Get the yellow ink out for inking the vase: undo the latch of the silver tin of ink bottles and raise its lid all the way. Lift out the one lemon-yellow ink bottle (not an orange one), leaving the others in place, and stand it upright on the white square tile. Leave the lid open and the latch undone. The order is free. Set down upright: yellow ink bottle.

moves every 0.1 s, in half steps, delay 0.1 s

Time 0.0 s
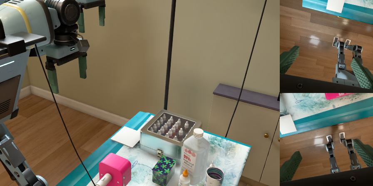C528 R446593438500600499449500414110e395550381 L453569514500600499449499414110e419535580

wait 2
L502500502498498500500
L504502508498496500500
L507504512496492500500
L507504516494488500500
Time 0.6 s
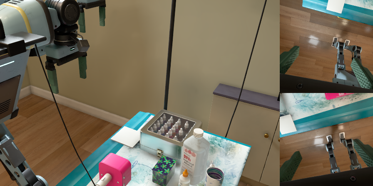C528 R446593438500600499449500414110e395550381 L453569515500600498452498412110e419536582

L509506519492486500500
L513508523492484502500e495526520
L516512525490480503500e493528522
L516514527490478505500
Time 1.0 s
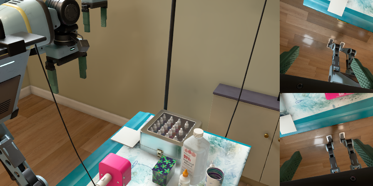C528 R446593438500600499449500414110e395550381 L456571519499600492461492408110e419541585

L516518527488478505500
L517524525488478507500
L519526523488476507500
L519530519486476509500
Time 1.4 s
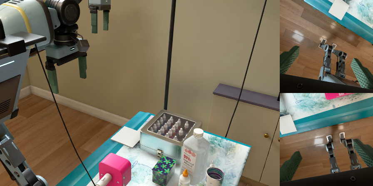C528 R446593438500600499449500414110e395550381 L460576525497598481480481404110e420553592

L521534513487478511500e517564519
L522536507489478511500e527568512
L524540501491480513500e530564506
L521540491491482513500e532560500
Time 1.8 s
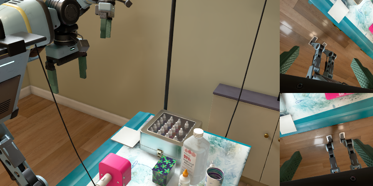C528 R446593438500600499449500414110e395550381 L464583527493596472496472404110e423563595

L521540481493484512500e538558494
L520540473495486512500e545554485
L522536465497488514500e551550479
L519534457499490512500e554542471
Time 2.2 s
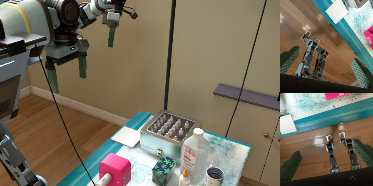C528 R446592438501600499449500414110e395550381 L469591522487593466510467406110e431576594

L517530451503490510500e554538465
Re498498500 L515526447506492508500e556526461
L515520443508494506500e557516455
L514514435512494503500e561506448
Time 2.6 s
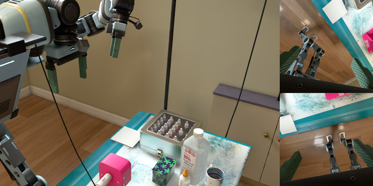C528 R446593438500600499449500414110e395549381 L472597513483593467519470406110e442584587

L512510435514496501500e555492447
L509508443516496497500e547484449
L507504448516494495500e543480449
L505500450518492493500e539472450
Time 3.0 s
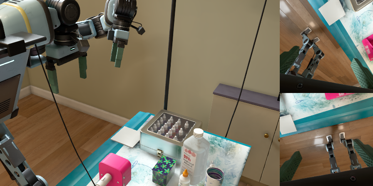C528 R446593438500600499449500414110e395550381 L475600498484596479523483404110e457582572

L505496454517492489500e533468452
Re500496502 L506492458517494487500e527462452
L506492464519492487500e521458455
L506490470517492485500e516460461
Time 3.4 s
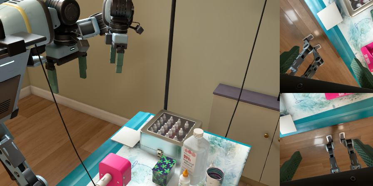C528 R446593438500600499449500414110e395549381 L476599489492599490526493404110e462576564

L506488474515492485500e512462463
L507488480515492485500e508460465
L509488483513492485500e504460470
L507488486511492485500e501464478
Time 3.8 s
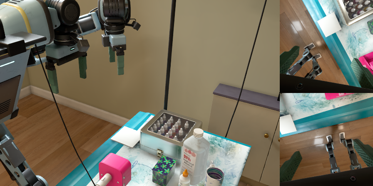C528 R446592438500600499449500414110e395549381 L477596484503600502532501405110e464568556

L505490490509492487500e501472478
L506490492509494489500e499474482
L506492494508494492500e499480486
L504492496506496492500e499486490
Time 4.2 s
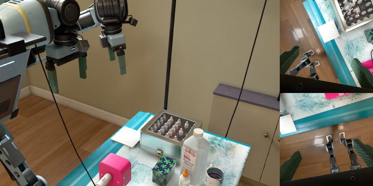C528 R446593438500600499449500414110e395549381 L479594482512599510538505408110e465561551

Le498490496
L500498500
L500500500500500500500
L500500500
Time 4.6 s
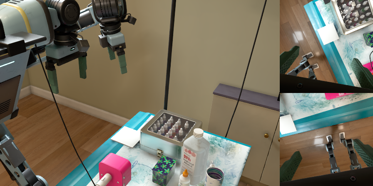C528 R446593438500600499449500414110e395549381 L479593481514598512539505408110e464558549

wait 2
R500504500e504510498 L500504500
R500512500e510526495 L500512500e510526495
R502524500e514542495 L502524500e516550491
R502536500500500502500e514554495 L502536500e517562491
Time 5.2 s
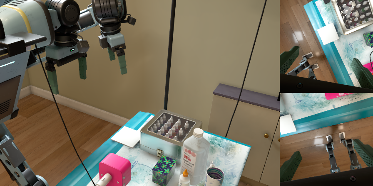C528 R446594438501600499449500414110e396552381 L479594481514598512539505408110e465560549

R500542500e514560493 L500542500e516566491
R500548500e514562491 L500548500e514562493
R500542498e510552493 L500542500e508548498
R500540500e508550496 L500540500e506540498
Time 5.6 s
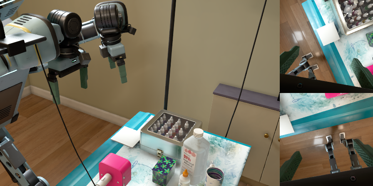C528 R446603438500600500449499414110e399565379 L479603481514598512539506408110e468574548

R500538500e508550496 L500538500e506540498
R500538500e508548496 L500536500500500502500e504538498
R500540500e508550496 L500540500e504540498
R500544500e510554495 L500546500e506544500
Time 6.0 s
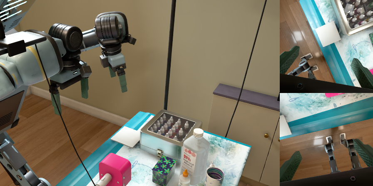C528 R446613438500600500449500414110e401578378 L479613481513598512539506408110e470586547

R502538500e508546496 L500538500e504538500
R500538500e508544496 L500536500e504536500
R500538500e508544496 L500538500e504536500
R500538500e508544496 L500538500e504536500
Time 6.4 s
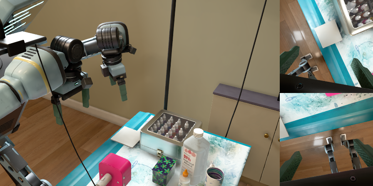C528 R446620438500600500449500414110e403586378 L479621481513598512539506408110e470592548

R502538500e508546496 L502540500e506540498
R500536500e508546496 L500536500e506538498
R500536500e510546495 L500536500e504536500
R500540500e510548495 L500540500e504536502
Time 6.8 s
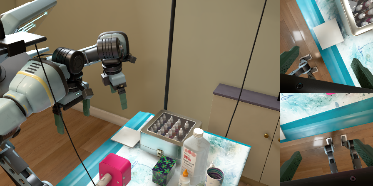C528 R446629438500600500449500414110e405595377 L479629481513598512539506408110e472600547

R500540500e510546495 L500540500e506540500
R500540500e510546495 L500538500e506540500
R500540500e512552495 L500540500e506540500
R498538500e514552497 L500538500500500498500e506540500
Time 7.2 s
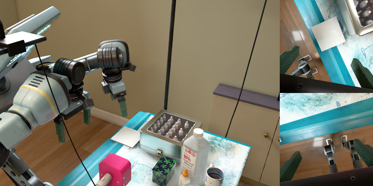C528 R446638438500600500449500414110e408609376 L479639481513598512539506408110e473611548

R498528500e512546499 L498528500e506538498
R498516502e510532501 L498516502e504524498
R500506502500500498500e504516500
R500500500e500504498
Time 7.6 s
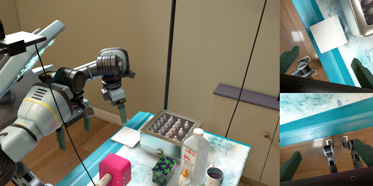C528 R446643438500600500449500414110e410615376 L479644481514598512539506408110e474616547

hold
hold
hold
R521504511501494488500e496488500 L515506485500492498491
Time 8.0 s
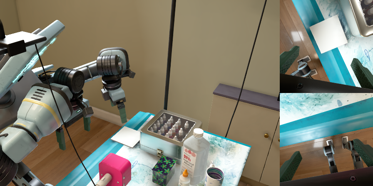C528 R446643438501600500449500414110e410616376 L479644482514598512539506408110e474616548

R543506519502490474500e494478500 L530512470500484496482
R553506521504488468500e496488498 L538516466502482498500
R553506523506488468500e500502498 L538514466500482498490
R551508523506488468500 L538514466500482496500e508492467
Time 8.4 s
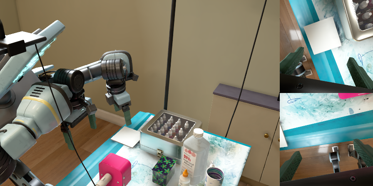C528 R455644442519598503456511411110e409613376 L486646476514598514549505413085e476616541

R551506523506488468500 L538514466500482496491e504482468
R551502523506490468500 L538512466500480496500
R551504523504490468500 L538512466500482496491
R553504523504488468500 L538514466500482496500
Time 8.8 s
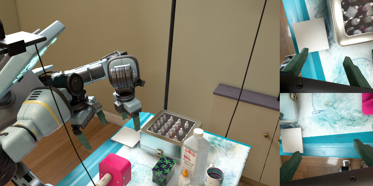C528 R465645447538592508466522409110e409615376 L493649469514598516560504420074e477613535

R554506525506488468496 L538514468500482496492
R554506527506488468500 L536514468500482496500
R556506527504488468492 L536512466502482496491
R558508529504490468500 L538512466502482496500
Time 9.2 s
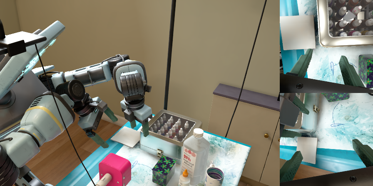C528 R476646452558580516481532407106e410619376 L501651462514597518570503429057e479614526

R560510531506490468488 L538514466500482496491e502498458
R564512538506488468500 L536514466500482496500
R569516542504488468483 L536512466500482496491
R575520546504488468500 L538514466500482496500
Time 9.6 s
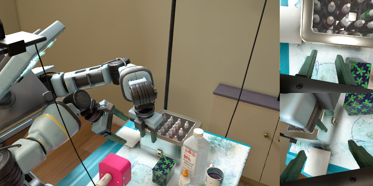C528 R491648461575561525500538408082e414627380 L510654453514597521581501441032e480615513

R575522546506490470500 L536512470500484496500
R546514529505494480500 L521508481500490498500
R515504511
hold
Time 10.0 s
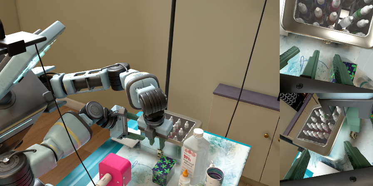C528 R503652468583547532512540409072e416633386 L516656448513597523586500449030e480616506

hold
L502500500
hold
R500496500500502500500 L500512502
